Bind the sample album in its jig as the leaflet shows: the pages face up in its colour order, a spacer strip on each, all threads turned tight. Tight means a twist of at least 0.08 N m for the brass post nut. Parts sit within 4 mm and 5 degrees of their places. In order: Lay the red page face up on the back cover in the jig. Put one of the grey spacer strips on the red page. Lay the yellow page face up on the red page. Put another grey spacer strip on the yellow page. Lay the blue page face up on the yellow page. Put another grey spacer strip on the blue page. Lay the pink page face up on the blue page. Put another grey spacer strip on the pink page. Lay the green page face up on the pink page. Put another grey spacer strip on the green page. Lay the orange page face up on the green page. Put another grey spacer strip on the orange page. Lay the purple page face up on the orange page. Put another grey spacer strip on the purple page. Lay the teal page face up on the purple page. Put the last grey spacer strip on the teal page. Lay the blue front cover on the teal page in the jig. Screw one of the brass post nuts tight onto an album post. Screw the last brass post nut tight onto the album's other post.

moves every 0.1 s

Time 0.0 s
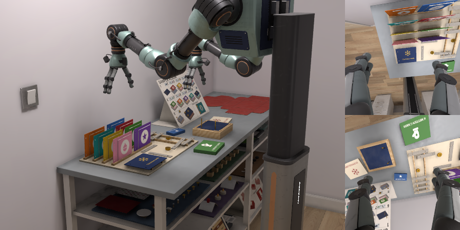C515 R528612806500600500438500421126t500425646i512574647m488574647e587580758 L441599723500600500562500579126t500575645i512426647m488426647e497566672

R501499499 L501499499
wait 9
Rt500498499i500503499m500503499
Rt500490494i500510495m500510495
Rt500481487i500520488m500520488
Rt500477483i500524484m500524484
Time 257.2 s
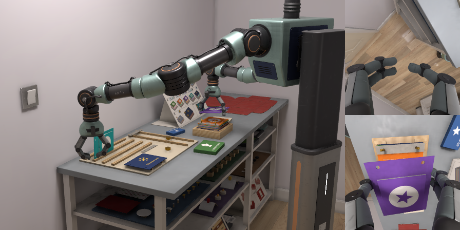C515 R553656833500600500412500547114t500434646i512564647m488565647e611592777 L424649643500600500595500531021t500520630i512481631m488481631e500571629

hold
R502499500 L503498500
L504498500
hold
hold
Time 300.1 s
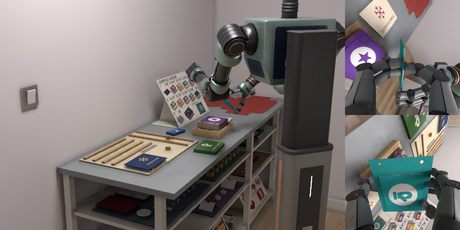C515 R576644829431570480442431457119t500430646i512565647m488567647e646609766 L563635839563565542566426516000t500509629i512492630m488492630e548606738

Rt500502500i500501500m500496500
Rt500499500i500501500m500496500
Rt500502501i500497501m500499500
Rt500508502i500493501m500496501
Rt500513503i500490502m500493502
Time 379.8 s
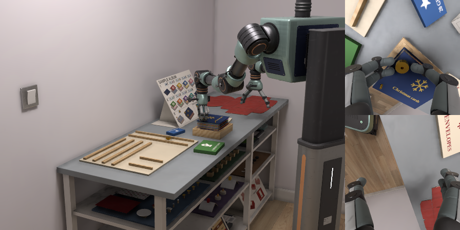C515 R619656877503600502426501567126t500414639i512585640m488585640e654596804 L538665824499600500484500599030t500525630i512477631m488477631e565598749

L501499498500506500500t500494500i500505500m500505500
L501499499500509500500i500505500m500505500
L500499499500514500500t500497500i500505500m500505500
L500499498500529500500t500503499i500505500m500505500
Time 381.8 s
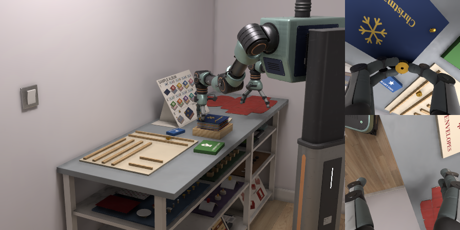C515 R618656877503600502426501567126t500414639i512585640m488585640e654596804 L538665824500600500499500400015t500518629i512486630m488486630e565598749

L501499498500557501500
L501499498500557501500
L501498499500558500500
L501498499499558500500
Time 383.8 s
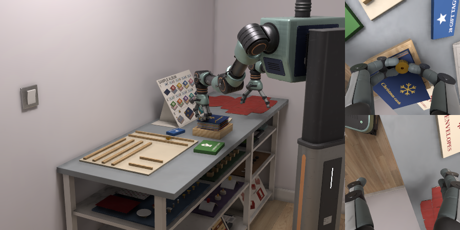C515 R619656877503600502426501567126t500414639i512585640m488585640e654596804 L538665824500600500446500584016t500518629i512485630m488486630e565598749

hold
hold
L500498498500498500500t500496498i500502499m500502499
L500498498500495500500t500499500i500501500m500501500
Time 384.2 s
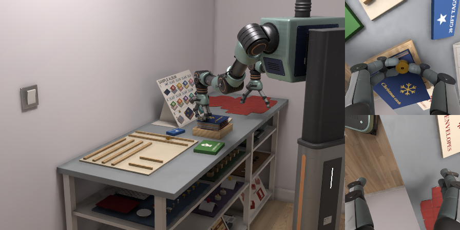C515 R619656877503600502426501567126t500414639i512585640m488585640e654596804 L538665824500600500445500584016t500519629i512485630m488486630e565599749

L500498498500492500500t500501500i500499500m500499500
L500499498500487500500t500502500i500498500m500498500
L500499498501470500500t500503500i500496500m500497500
L501499498501454500500t500504500i500495500m500496500
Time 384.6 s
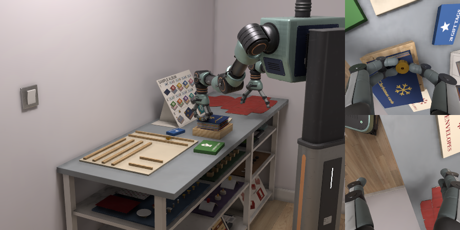C515 R619656877503600502426501567126t500414639i512585640m488585640e654596804 L538665824500600500433500574020t500521630i512484631m488484631e565599749

L501499498500444500500t500505500i500493500m500493500
L501498499500444500500t500503500i500495500
L500498499500443500500t500501500
L500499499500442500500t500499500m500499500
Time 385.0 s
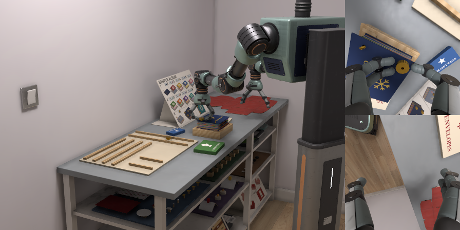C515 R619656877503600502426501567126t500414639i512585640m488585640e654596804 L538665824500600500400500496031t500525630i512477631m488477631e565599749

L500499499501442500500
L500499498501443500500
L501499498500442500500
L500498499500443500500
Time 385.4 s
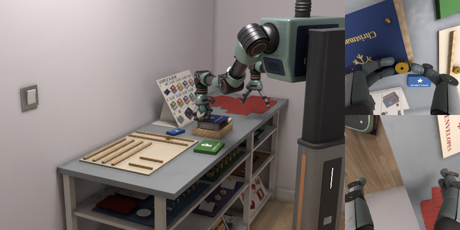C515 R619656877503600502426501567126t500414639i512585640m488585640e654596804 L538665824500600500428500431030t500524629i512477631m488477631e565599749

L500498499501443500500
L500499498501443500500
L501499498500444500500
L500499499500443500500
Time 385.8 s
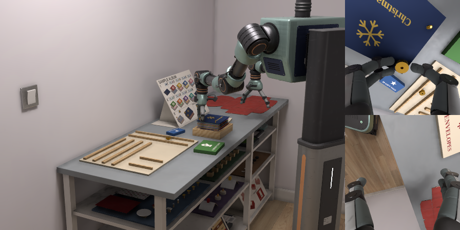C515 R619656877503600502426501567126t500414639i512585640m488585640e654596804 L538665824499600500501500400030t500524630i512477631m488477631e565599749

L500499499501443500500
L500499498501443500500
L501499498501442499500
L501498499500443500500
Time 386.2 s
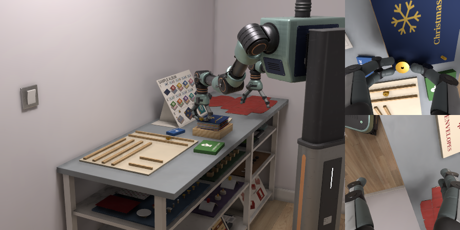C515 R619656877503600502426501567126t500414639i512585640m488585640e654596804 L538665824499600500574501432030t500524630i512477631m488477631e565599749

L500499498500442500500
L500498499501444500500
L500499498501442500500
L501499499500442500500
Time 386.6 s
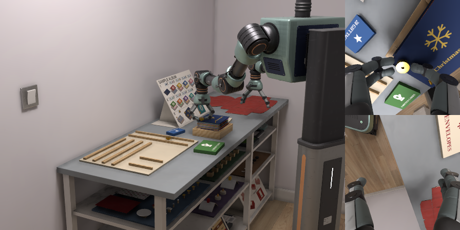C515 R619656877503600502426501567126t500414639i512585640m488585640e654596804 L538665824499600500600501508030t500524630i512477631m488477631e565599749

L501499498500443500500
L500498499501443500500
L500499498501442500500
L500499499500442500500
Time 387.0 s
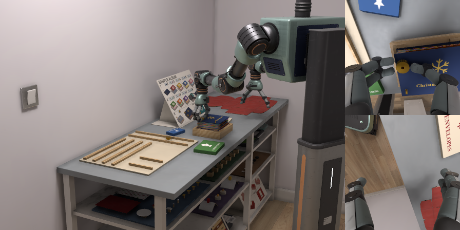C515 R619656877503600502426501567126t500414639i512585640m488585640e654596804 L538665824499600500562500579030t500524630i512477631m488477631e565599749

L500499498500444500500
L500498499500447500500
L501499498500465500500
hold
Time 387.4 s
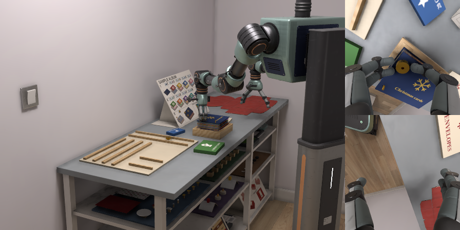C515 R619656877503600502426501567126t500414639i512585640m488585640e654596804 L538665824499600500487500599030t500524630i512477631m488477631e565598749

hold
L500499499501500500500
hold
L500499498500500500500
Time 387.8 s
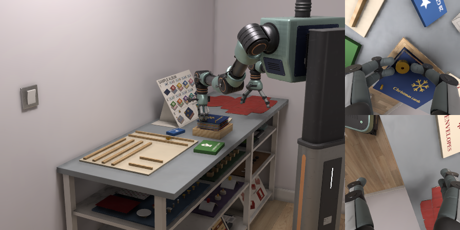C515 R619656877503600502426501567126t500414639i512585640m488585640e654596804 L538665824499600500485500599030t500524630i512477631m488477631e565599749

Lt500495500i500505500m500504500
L500498498500503500500m500505500
L500498498500506500500i500505500m500505500
L500499498500508500500t500502500i500505500m500505500
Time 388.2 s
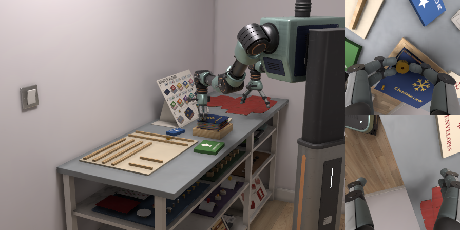C515 R619656877503600502426501567126t500414639i512585640m488585640e654596804 L538665824499600500491500600022t500521630i512482631m488482631e565599749

L500499498500513500500i500505500m500505500
L500499498500530500500i500505500m500505500
L500499498500546500500i500505500m500505500
L500499498500555500500i500506500m500500499
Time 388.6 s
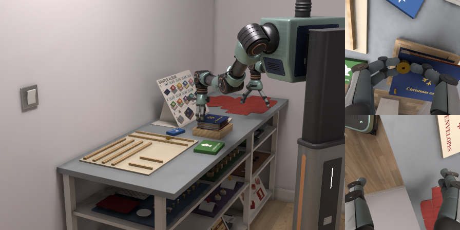C515 R619656876503600502426501567126t500414639i512585640m488585640e654596804 L538665824500600500537500593019t500523630i512487631m488487631e565599749

L500499499500557500500t500498500i500501500m500501500
L500498499500558500500t500495498i500502498m500502499
L501498499500558500500t500493497i500503497m500505498
L501499499500558500500t500492496i500505496m500506497
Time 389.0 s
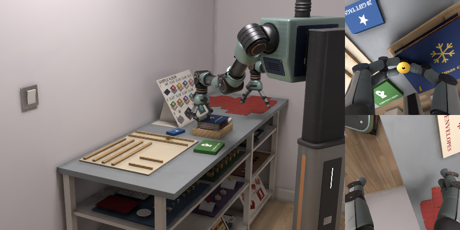C515 R618656877503600502426501567126t500414639i512585640m488585640e654596804 L537665824500600500589500545017t500522630i512488631m488487631e565599749

L501498498500558500500t500493497i500505497
L501498498500556500500t500492497i500506497m500506497
L501498498500557500500
L501498498500557500500t500493497m500506498
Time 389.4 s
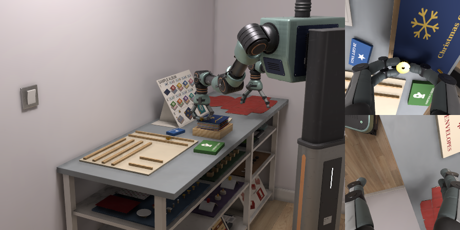C515 R619656877503600502426501567126t500414639i512585640m488585640e654596804 L537665824500600500590500456015t500520629i512487631m488488630e565599749

L501498497500558500500
L501498497500557500500
L501499497500558500500
L500499497500556500500
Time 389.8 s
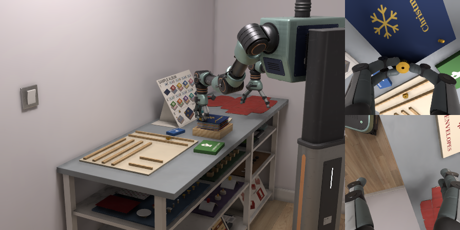C515 R619656877503600502426501567126t500414639i512585640m488585640e654596804 L538665824500600500529500404015t500520629i512487631m488487631e565599749

L500499497500557500500
L500498497500557501500
L500498497500557501500
L500499497499556500500
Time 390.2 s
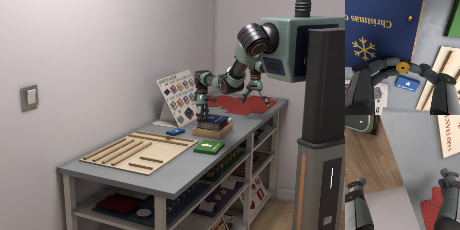C515 R619656877503600502426501567126t500414639i512585640m488585640e654596804 L538665825499600501450500413015t500520629i512487631m488487631e566599749

L499499497499557500500
L499498497500557500500
L499498497500557500500
L499498497500558501500
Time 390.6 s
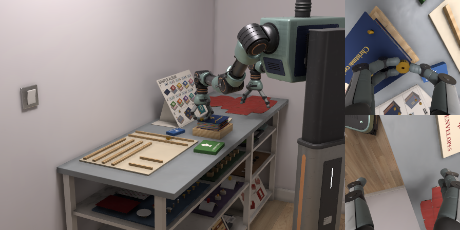C515 R619656877503600502426501567126t500414639i512585640m488585640e654596804 L538665824500600500403500477015t500520630i512487631m488487631e565599749

L499498497500556501500
L499498497500557501500
L499498497500558500500
L499498497500557500500
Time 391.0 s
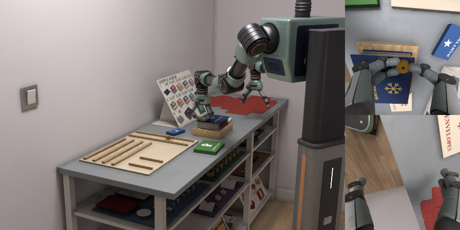C515 R619656877503600502426501567126t500414639i512585640m488585640e654596804 L538665824500600500411500546015t500520630i512487631m488488631e566599749

L498498498500553500500
L499498498500534501500
L499498498
Li500506498m500507496
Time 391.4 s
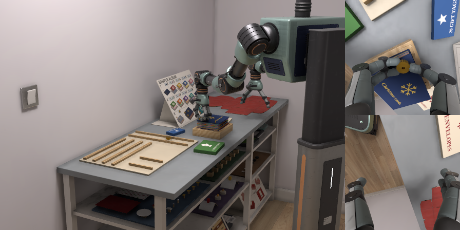C515 R619656877503600502426501567126t500414639i512585640m488585640e654596804 L538665824499600500446500584015t500520630i512488631m488488631e566599749

L499498498500500500500t500495498i500505499m500505497
Li500505498
Lt500494497m500506497
Lt500493496i500506497
hold
L499498498500498500500t500497499i500503499m500503499
L499498498500495500500t500501500i500499500m500500501
L499498498501492500500t500502500i500498500m500498500
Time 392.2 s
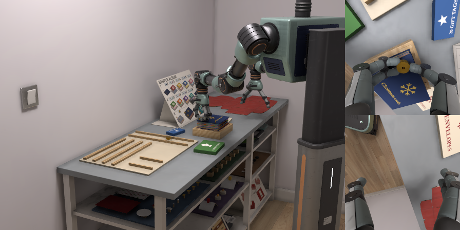C515 R619656877503600502426501567126t500414639i512585640m488585640e654596804 L538665824499600500443500582016t500521630i512487632m488487631e565599749

L499499498501490500500t500503500i500497500m500497500
L500499498500478500500t500504500i500496500m500496499
L500499499500460500500t500506499i500490499m500491499
L500499499500448500500t500501499i500492499m500491499
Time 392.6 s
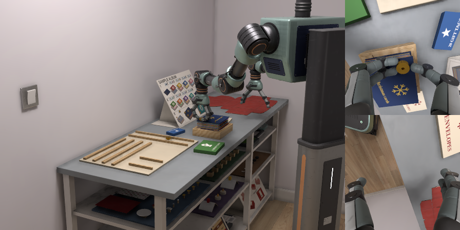C515 R619656877503600502426501567126t500414639i512585640m488585640e654596804 L537665824499600500420499559026t500525630i512482631m488482631e565599749

L501499499501443500500m500494500
L501499498501442500500t500498500m500498500
L501499498501443499500
L500498499500444499500
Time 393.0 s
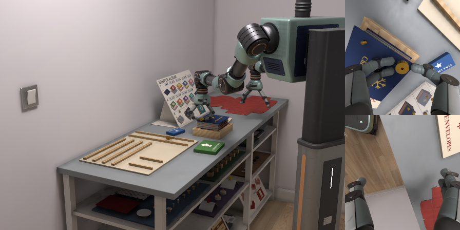C515 R619656877503600502426501567126t500414639i512585640m488585640e654596804 L538665824499600500402499482031t500525629i512477631m488476631e565599749

L500498499500443500500m500501500
L501499499500442500500
L501500498501443500500
L500499498501442500500
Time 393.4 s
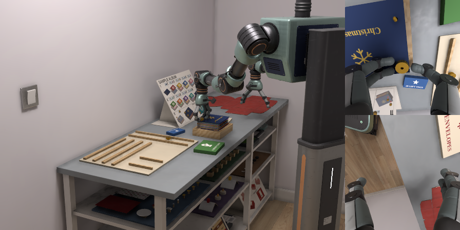C515 R619656877503600502426501567126t500414639i512585640m488585640e654596804 L538665824499600500447500415030t500525629i512477631m488477631e565599749

L500498498500444500500
L500498499500443500500
L500499499501443500500
L501499498501443500500
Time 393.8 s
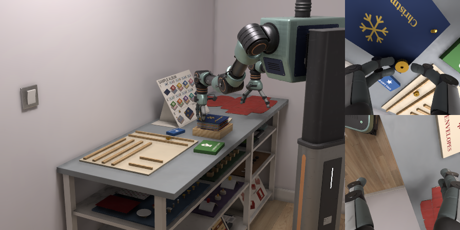C515 R619656877503600502426501567126t500414639i512585640m488585640e654596804 L537665824499600500514500401030t500525629i512477631m488477631e565599749

L501499498501443500500
L501498499500442500500
L500499499500443499500
L500499499501442499500
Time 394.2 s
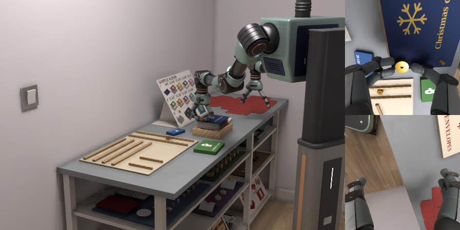C515 R619656877503600502426501567126t500414639i512585640m488585640e654596804 L538665824499600500582500442030t500525629i512477631m488477631e565598749

L500499498501442500500
L501499498500443500500
L501498498500442500500
L500498499500444500500
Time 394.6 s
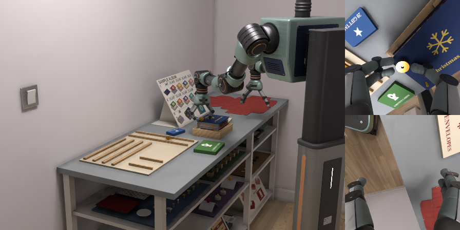C515 R619656877503600502426501567126t500414639i512585640m488585640e654596804 L538665824500600500595500530030t500525629i512477631m488477631e565599749

L500499499500442500500
L500499499501443500500
L500499498501443500500
L500499498500443500500
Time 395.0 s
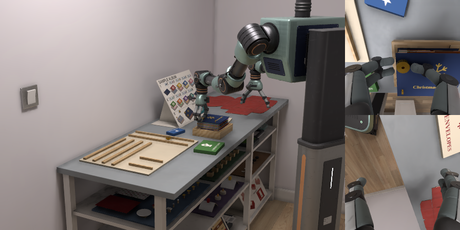C515 R619656877503600502426501567126t500414639i512585640m488585640e654596804 L538665824500600500551500586030t500525629i512477631m488477631e565599749

L500498498500444500500
L500499499500457500500
L501499499500479500500
hold
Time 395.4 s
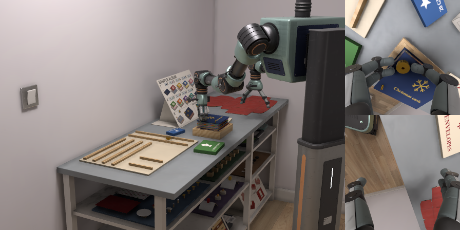C515 R619656877503600502426501567126t500414639i512585640m488585640e654596804 L537665824500600500485500599030t500525629i512477631m488477631e565599749

hold
Lt500499500i500501500m500501500
L501499498500503500500t500495500i500505500m500505500
L501499498500506500500
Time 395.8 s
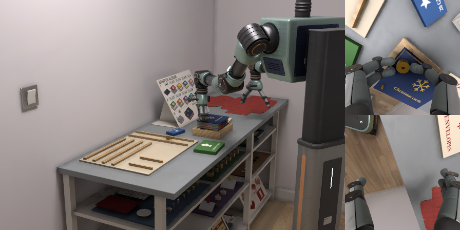C515 R619656877503600502426501567126t500414639i512585640m488585640e654596804 L538665824500600500486500599028t500523629i512478631m488479630e565599749

L501499499500508500500t500496500i500505500m500505500
L500499499500513500500t500502500i500505500m500505500
L500499498500529500500i500505500m500505500
L500498498500546500500i500505500m500505500
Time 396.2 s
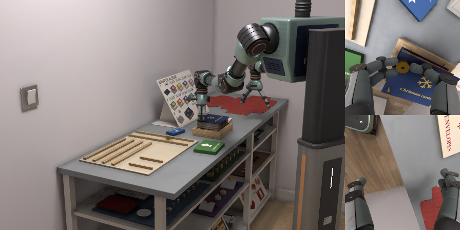C515 R619656877503600502426501567126t500414639i512585640m488585640e654596804 L538665824500600500518500598020t500523630i512485631m488485631e565598749

L500498498500556500500i500505500m500505500
L500498499500557500500t500498500i500501500m500501500
L500499499500557500500t500495498i500502498m500501498
L501499500500557500500t500493497i500504497m500502498
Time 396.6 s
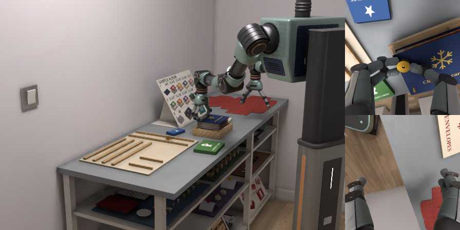C515 R618656876503600502426501567126t500414639i512585640m488585640e654596804 L537665824500600500584500554017t500521629i512485631m488487630e565599749

L501499499500556500500t500493497i500506497m500504498
L501499499500558500500
L501499499500557500500t500494498i500507497m500506498
L501499498500558500500
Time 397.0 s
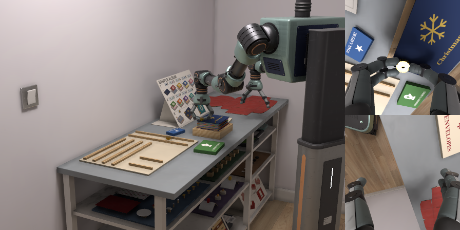C515 R618656877503600502426501567126t500414639i512585640m488585640e654596804 L537665824499600500597501475016t500520629i512486631m488487630e565598749

L502499498500557500500
L502499498500557500500
L502499498500558500500
L502499498500558500500
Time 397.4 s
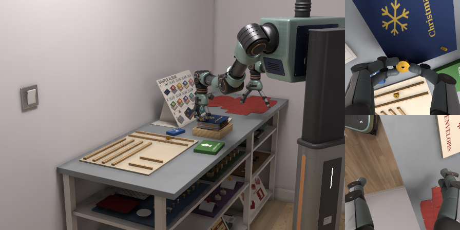C515 R618656877503600502426501567126t500414639i512585640m488585640e654596804 L537665824499600500557501418016t500520629i512486631m488487630e565599749

L502499498499556500500
L502499497499556500500
L501499497499557500500
L501499497500557500500
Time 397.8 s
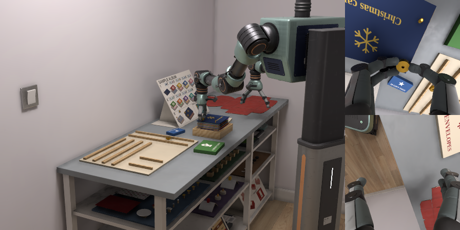C515 R619656877503600502426501567126t500414639i512585640m488585640e654596804 L537665825499600500470500405016t500520629i512486631m488487631e565599749

L501499497500557500500
L501499496499558500500
L501499496499558500500
L500499496499557500500
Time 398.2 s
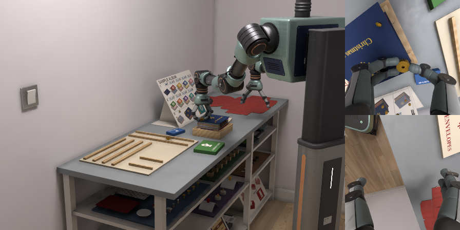C515 R619656877503600502426501567126t500414639i512585640m488585640e654596804 L538665825500600500409500458016t500520629i512486631m488487631e565599749

L500499496500557500500
L499499496500556501500
L499499497500557501500
L499499497499558501500
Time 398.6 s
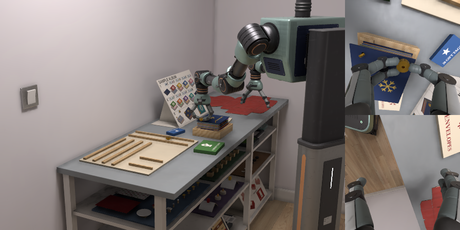C515 R619656877503600502426501567126t500414639i512585640m488585640e654596804 L538665824500600500407500537016t500520629i512486631m488487631e566599749

L499499497499557501500
L498499497500554500500
L498499497500535500500
hold
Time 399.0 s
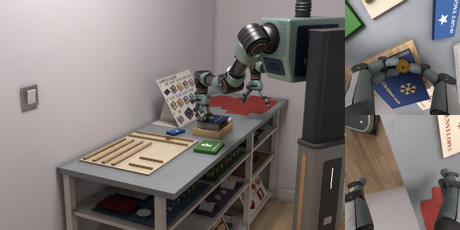C515 R619656877503600502426501567126t500414639i512585640m488585640e654596804 L538665824500600500445500584016t500520629i512486631m488487631e565599749

hold
hold
L499499498500497500500t500497499i500503499m500503499
L499499498500494500500t500501500i500501500m500501500
L499499498500491501500t500501500i500499500m500498500
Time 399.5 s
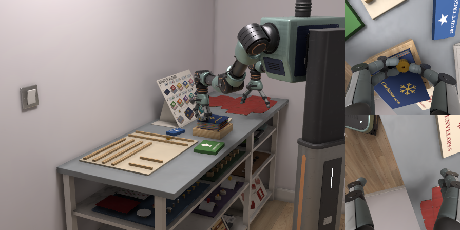C515 R619656877503600502426501567126t500414639i512585640m488585640e654596804 L538665824500600500443500582017t500521630i512486631m488487631e565598749

L499499498500486501500t500503500i500497500m500497500
L499499499501470500500t500503500i500496500m500496500
L500499499501453500500t500506501i500491500m500491500
L500498498501445500500t500503500m500490500
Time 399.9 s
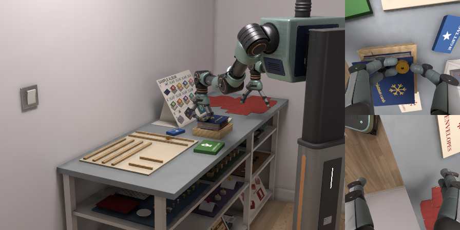C515 R618656877503600502426501567126t500414639i512585640m488585640e654596804 L537665824499600500415499552026t500525630i512481631m488482631e565599749

L501498498500444500500t500500499i500495499m500494499
L501499499500442499500t500498499i500499499
L500499499501442500500m500501500
L500499499501442500500
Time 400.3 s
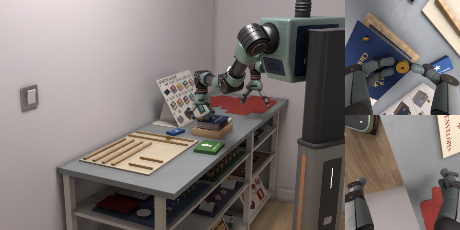C515 R619656877503600502426501567126t500414639i512585640m488585640e654596804 L538665824499600500404499474031t500525629i512477631m488476630e565599749

L501499498500443500500
L500498499500443500500
L500498499501444500500
L500499498501443500500
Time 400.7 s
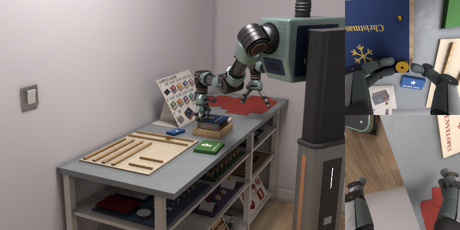C515 R619656877503600502426501567126t500414639i512585640m488585640e654596804 L538665824499600500444499417030t500524629i512477630m488477631e565599749

L501499498500443499500
L500499498500443500500
L500498499501443500500
L501499498501443500500
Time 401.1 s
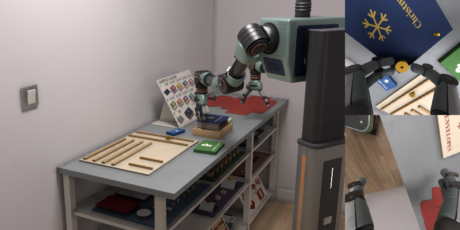C515 R619656877503600502426501567126t500414639i512585640m488585640e654596804 L538665824499600500523500403030t500524629i512477630m488477631e565599749

L501499499501444500500
L500499499500443500500
L500499499500443500500
L500498498500443500500
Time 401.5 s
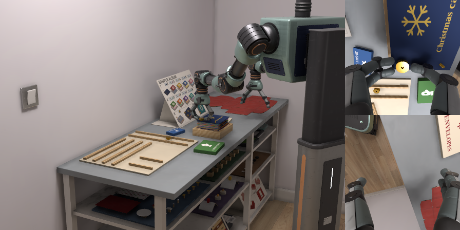C515 R619656877503600502426501567126t500414639i512585640m488585640e654596804 L538665824499600500591501458030t500524629i512477630m488477631e565598749

L500499498501442500500
L501499498501443500500
L501499498501442500500
L500498499500443500500
